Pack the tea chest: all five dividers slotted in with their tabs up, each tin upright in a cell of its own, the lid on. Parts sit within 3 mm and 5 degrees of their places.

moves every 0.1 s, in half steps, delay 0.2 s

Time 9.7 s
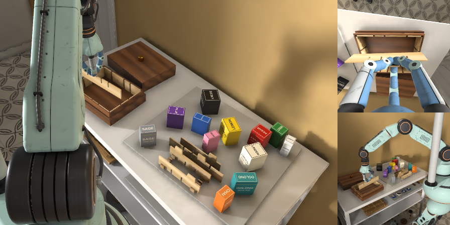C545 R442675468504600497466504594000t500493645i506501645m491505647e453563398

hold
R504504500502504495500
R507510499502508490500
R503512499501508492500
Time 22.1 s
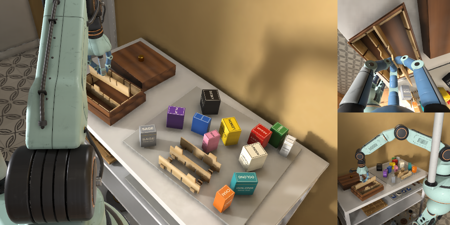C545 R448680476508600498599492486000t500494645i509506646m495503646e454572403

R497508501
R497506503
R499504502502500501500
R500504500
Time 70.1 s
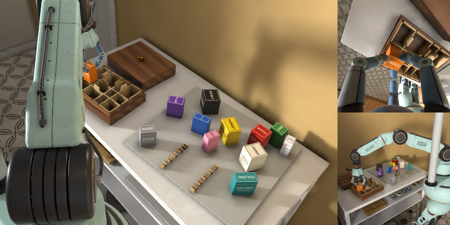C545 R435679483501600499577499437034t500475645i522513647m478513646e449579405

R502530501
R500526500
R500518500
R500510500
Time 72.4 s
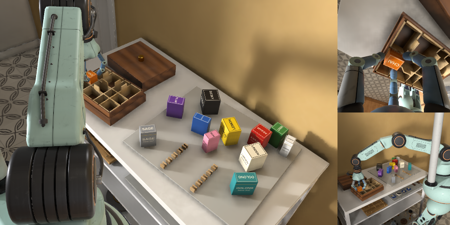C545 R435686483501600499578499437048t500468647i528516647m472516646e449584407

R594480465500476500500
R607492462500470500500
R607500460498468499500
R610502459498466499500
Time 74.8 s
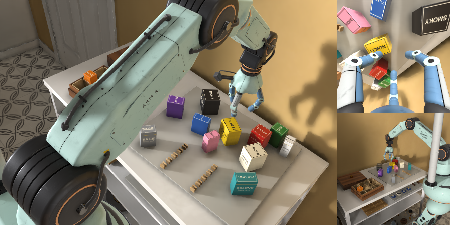C545 R570678434500600500555500584058t500463647i532519647m468518646e519569379

R592502466501474498500
R574506472501482498500
R555512481498486499500
R536518488498490499500
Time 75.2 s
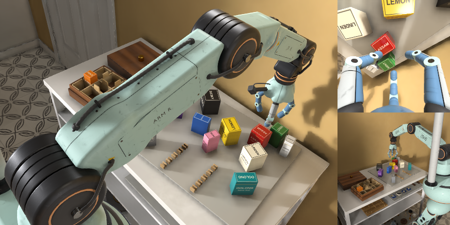C545 R592678426500600500534500594058t500463647i532519647m468518646e530581374

R518514495
hold
hold
hold
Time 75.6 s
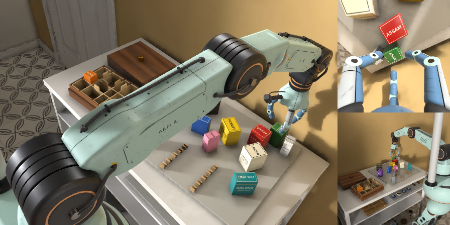C545 R601681423499600500527501596058t500463647i532519647m468518646e535591373

R499514497
R500526496500502500500
R500530496
R501524498t500505500i495497500m504498500
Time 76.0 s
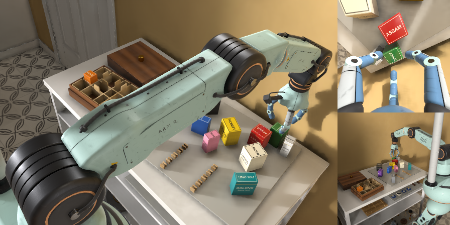C545 R600682422500600500527500596058t500463647i532519647m468518646e535591373

R500514500
R500506500t500505500m504498500
R500502500t500505500i495497500m504498500
Rt500505500i495497500m504498500
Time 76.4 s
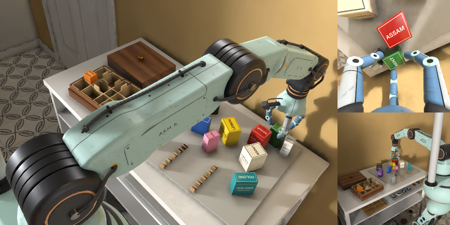C545 R600687422500600500528500596052t500467647i529517647m471517646e535594373

Rt500505500i495497500m504498500
Rt500502499i496498498m503498499
Rt500507497i490495496m509494496
Rt500512495i485491493m515490493
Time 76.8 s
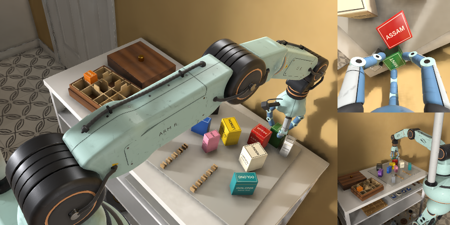C545 R600687422500600500528500596044t500471647i526515647m473516647e535594373

R500496500t500513495i485491493m516490493
R500474500i486492494
R500450500m515490494
R498424499
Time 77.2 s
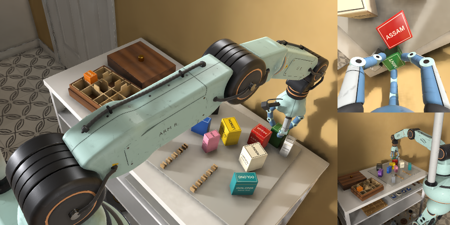C545 R601687422500600500528500596040t500472646i523513646m475515646e535594373

R491410500i488493495
R465414511500492500500
R431434522500482500500
R404462529500474500500
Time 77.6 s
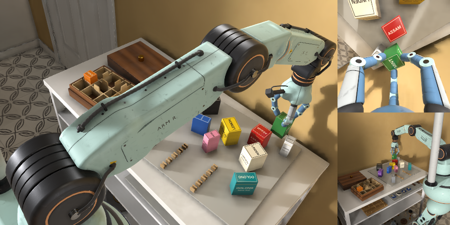C545 R600672422500600500528500596039t500472646i522513645m475515646e533583372

R389488534500472500500m514489494
R383498536499472502500
R383500536499470502500
R383500536499466502500
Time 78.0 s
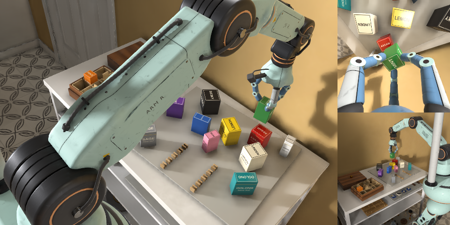C545 R581663428501600500511500599039t500472646i522513645m475515646e522564373

R381498537499466502500
R383498536499466502500m514488493
R381500537500462500500
R383500536500462500500
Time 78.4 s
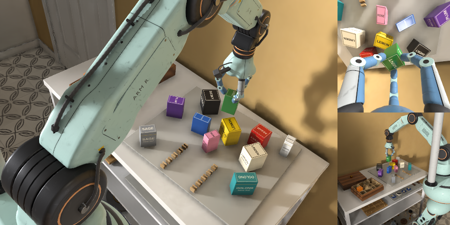C545 R555663436500600500487500599039t500472646i522513645m475515646e509554377

R383500536499462502500
R383500536499460502500
R383500536499460502500
R383500536499462502500
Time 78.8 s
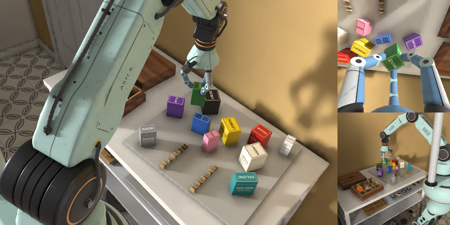C545 R529663444501600500459500591039t500472646i522513645m475515646e496549380

R383500537499462502500
R383500537500462500500m514487494
R385500536502462501500
R382500535501462503500
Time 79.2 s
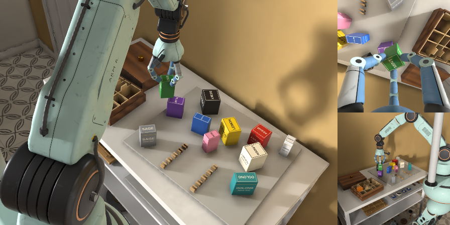C545 R503663452501600499434501575039t500472646i522513645m475515646e484547384

R383500536499464502500
R385500536500466500500i490493496m514488493
R385498536500468500500
R383498536499470502500
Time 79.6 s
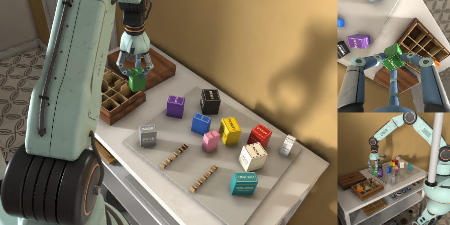C545 R477663459501600499415501553039t500471646i521513645m474514646e472549389

R383500536501470503500
R383500536501472503500
R388500535502476501500
R401506530500484500500
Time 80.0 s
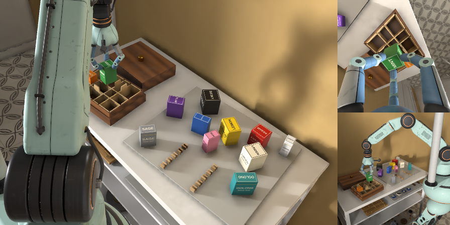C545 R452663467501600499405501532039t500471646i522513645m474514646e459554393

R421516524499490502500
R454528515501494503500t499514495i491494496m515488493
R484536506502498501500
R499524502
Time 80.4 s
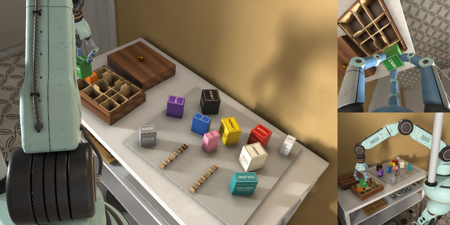C545 R430665474501600499402501518039t500471646i522513646m474514646e448563398

hold
hold
hold
R497508497503498499500t499513495i492494497m515487492
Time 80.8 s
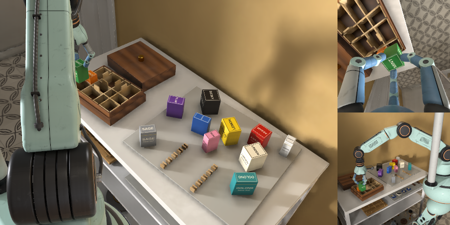C545 R428670475501600499402501518039t500471646i522513646m474514646e446566399

R494516493506496496500
R495518496
R498520499
R500524500
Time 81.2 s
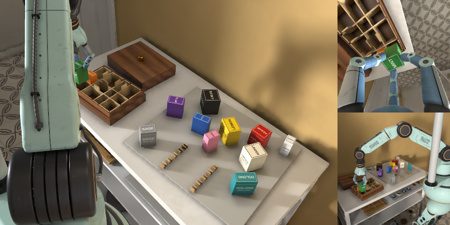C545 R428672474502600502401501516039t500471646i522513646m474514646e446566399

R500524500
R500524500
R500528500
R500532500
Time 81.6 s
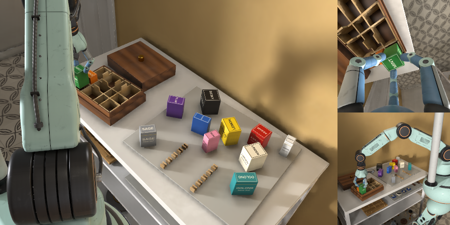C545 R427676474502600502401502516040t500471646i522512646m475514646e445568400

R500534500
R500530500t499513495i493494497m514488493
R500526500
R502516501
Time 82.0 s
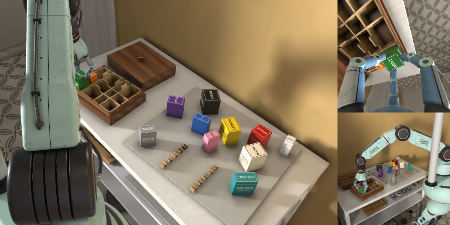C545 R427683474502600502401502516040t500471646i522512646m475514646e445572402

R502510501t499514495m515487492
R500504500
hold
hold
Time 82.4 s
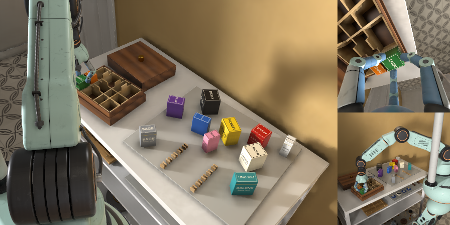C545 R428687474502600502401502516040t500471646i522512646m475514646e445574403

Rt500507498i496497499m507493497
Rt500501500i499500500m500500501
Rt500498500i502501500m498501500
Rt500496500i504502500m497502500
Rt500496500i504502500m497502500
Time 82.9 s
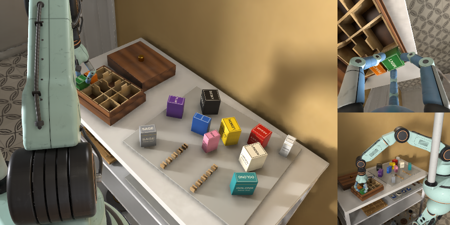C545 R427687474502600502401502516042t500470647i523513646m474515646e445574403

Rm498501500
Ri504503500
Rt500499500
Ri503502500m499501500
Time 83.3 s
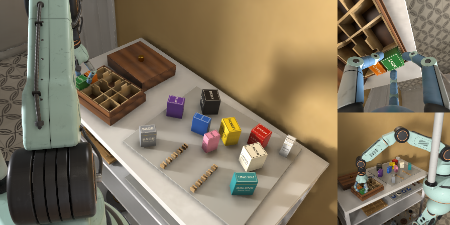C545 R427687474502600502401502516049t500466646i527515646m471517646e445574403

Rt500499500
Ri501501500
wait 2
R508474497t500501500i499500500m501499500
R518450493t500506498i493496498m507496498
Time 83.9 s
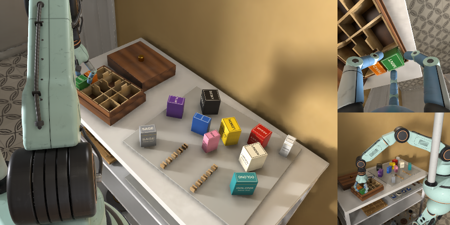C545 R427687474502600502401502516054t500465647i530517646m470517646e445574403

R550452481t500505500i496498500m504498500
R584470469t500503499i496498499m504498499
R607486462498498499500t500507499i492495498m509495498
R614496461t500501500i498499500m502499500
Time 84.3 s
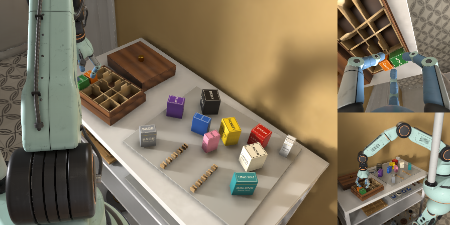C545 R435679471502600503401502516044t500470646i526515646m474515646e448567400

R616500460t500506499i493496498m507496498
R617500458t500496501i505503502m495503502
R615500457500498500500t500497501
R615500459
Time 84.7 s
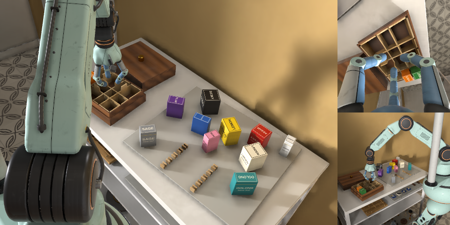C545 R460678462502600502401502515033t500474645i521512644m480512644e461558396

R616500460
R617500458498500499500
R617500458498498499500
R617502458
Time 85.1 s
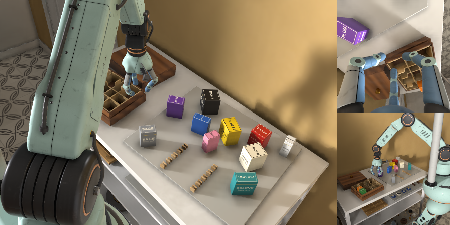C545 R486678453501600502401501514044t500470646i526515646m474515646e475553391

R614500461
R616500460498498499500
R617500458
R617500458
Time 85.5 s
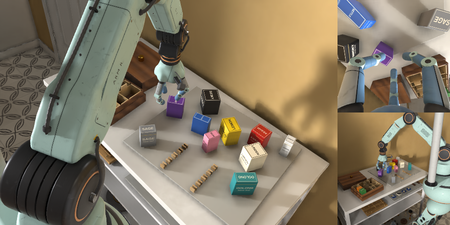C545 R511678444501600502401500513044t500470646i526515646m474515647e489552386

R615500459
R615500459498498499500
R615500459
R616500460
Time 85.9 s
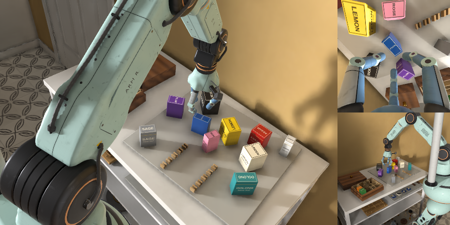C545 R537678435500600501401500512044t500470646i526515646m474515647e502554381

R616500460
R617498458
R615500459500498500500
R615500459
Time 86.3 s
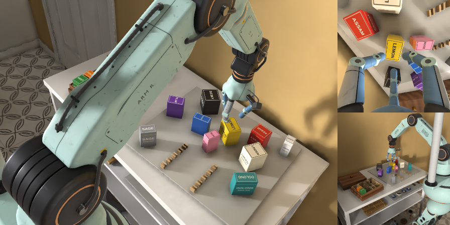C545 R563678426500600501401500511044t500470646i526515646m474515647e515559376

R616500460
R614500461499500497500
R601502464
R584504469
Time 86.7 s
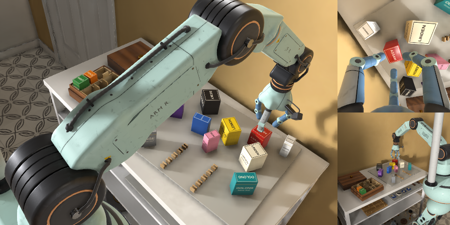C545 R588678417499600501401499510044t500470646i526515646m474515647e527569371

R562512479500498500500
R541520487
R520516494
hold
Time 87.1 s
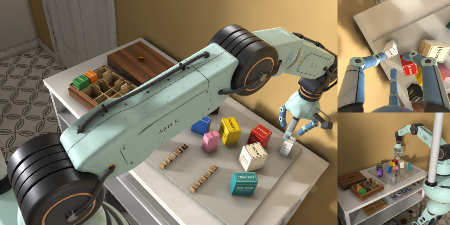C545 R604680411499600500400499509044t500470646i526515646m474515647e536583367

hold
hold
R502514501
R503526499499500497500
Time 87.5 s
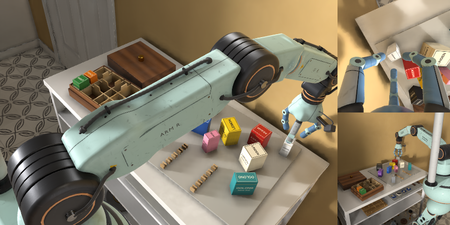C545 R606681411499600500400499509044t500470646i526515646m474515647e538586367

R503530499
R500524500t500504500i496498500m504497500
R500514500
R500506500t500504500i496498500m504497500
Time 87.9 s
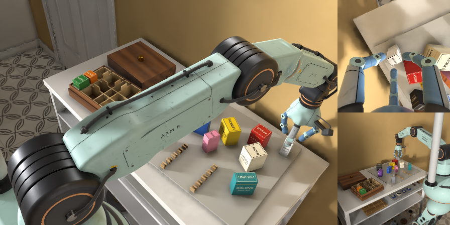C545 R606686411500600500400500509044t500470646i526515646m474515647e538589367

Rt500504500i496498500m504498500
Rt500504500i496498500m504498500
Rt500504500i496498500m504498500
Rt500499500i499499500m501500500
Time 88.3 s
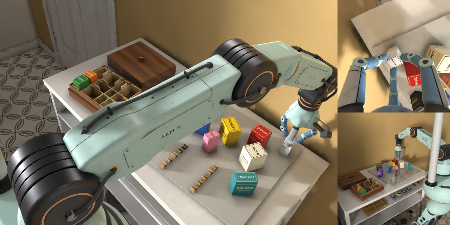C545 R606688411501600500400501509034t500476646i522513646m479512647e538590367

Rt500504498i494496497m506496497
Rt500509496i488493494m512492494
R500496500t500514494i484491492m517490491
R500476500t500513495i487492493m515490492
R496450500i488493494
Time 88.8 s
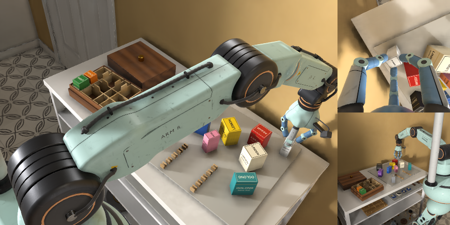C545 R606688411501600500400501509029t500477646i519511646m481511646e538590367

R485428504
R472418509
R443424520m514489492
R412444531499502502500
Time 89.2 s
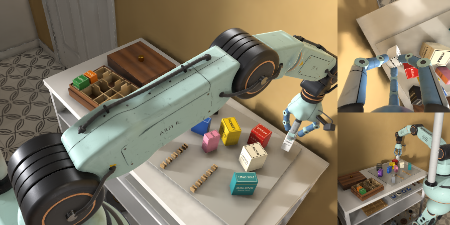C545 R605678411501600500400501509026t500478646i517510645m482511646e537582367

R393470540
R386490543
R385500543499502502500
R385500541
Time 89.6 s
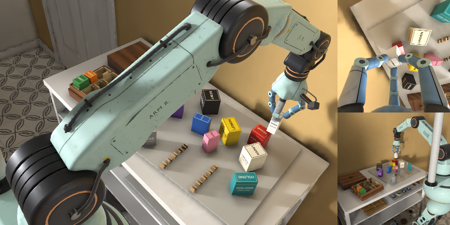C545 R588666417501600500400501510026t500478646i517510645m482511646e526564368

R385500541i489494495m513488492
R387500542502502501500
R386500543
R385500543499504502500
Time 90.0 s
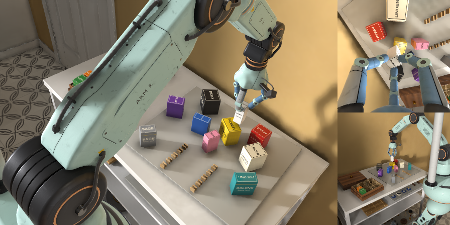C545 R563666426501600500401501511026t500478646i517510645m482511646e513554373

R387500542
R387500542
R385500543501502503500
R385500543
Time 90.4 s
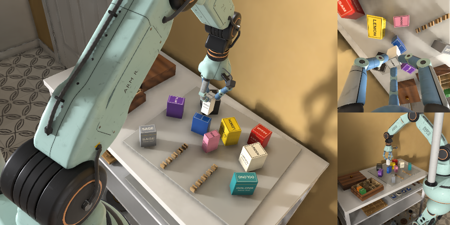C545 R538665436501600500401501513026t500478646i517510645m481511646e501548377

R387500542500502500500
R387500542500502500500i490493495m513487492
R387498542499502502500
R385500543501502503500
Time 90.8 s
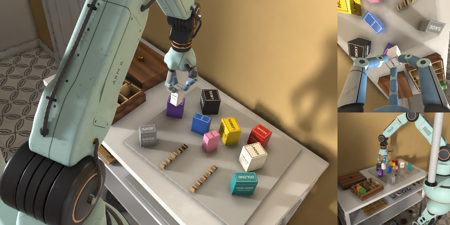C545 R512666445501600500401501515026t500478646i517510645m481511646e489546382

R386500543501502503500
R387500542t500513494i491494496
R387500542500502500500
R390502541
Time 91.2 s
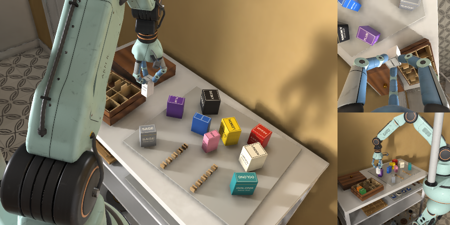C545 R487665454501600500401501516026t500477646i517510645m481510646e477548386

R404508534
R422516529501502503500
R450528519
R475532511
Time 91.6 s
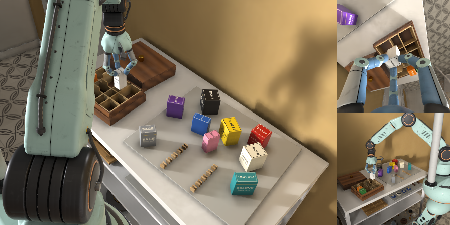C545 R464666463502600499401502517026t500477646i517510645m481510646e465552392

R491522505
hold
Ri492494496m513487492
hold
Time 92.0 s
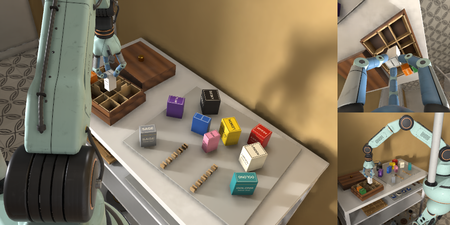C545 R456672465501600500402501518026t500477646i517510645m481510646e461557395

R500502500
R496508498502498495500
R492516494504494491500
R494520495503496493500
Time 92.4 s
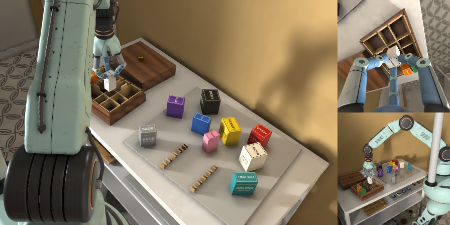C545 R456672465500600500402500518026t500477646i517510645m481510646e461557395

R498524499t499514494i493494497
R500526500
R500528500
R500532500
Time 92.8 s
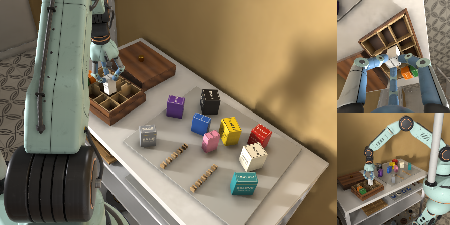C545 R455676465505600502401505516027t500477646i517510645m481510646e459558396

R500534500
R500530500
R500526500
R500518500
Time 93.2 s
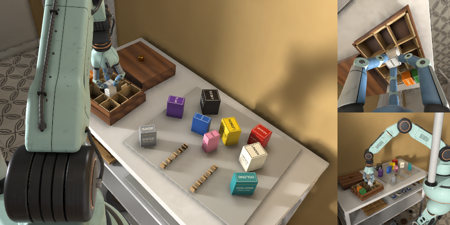C545 R455683465505600502401505516027t500477646i517510646m481510646e459562398

R500510500
R500504500
Rt499513494i494494497
hold
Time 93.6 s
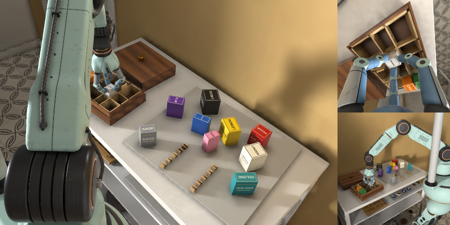C545 R455687465505600502401505516027t500477646i517510646m481510646e459565400

hold
Rt500507497i497497498m507493496
Rt500501500i499500500m500500501
Rt500498500i502501500m498501500
Rt500496500i504502500m496502500
hold
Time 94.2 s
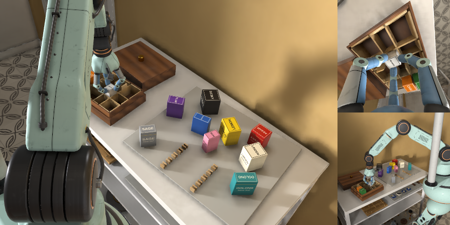C545 R455687465505600502401505516029t500476646i517510646m480511647e459565400

hold
Ri503502500m498501500
Ri503502501m499502500
Ri503502501
hold
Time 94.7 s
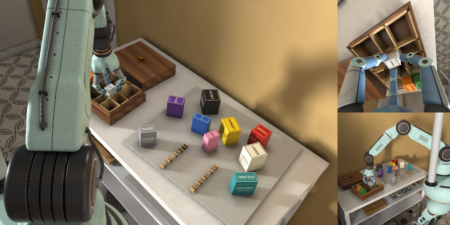C545 R455688465505600502401505516036t500472646i521511646m477512646e459565400

Rt500499500
hold
Rm499500500
R503486499t500491500i508505500m492505500
R509462495
R531452485
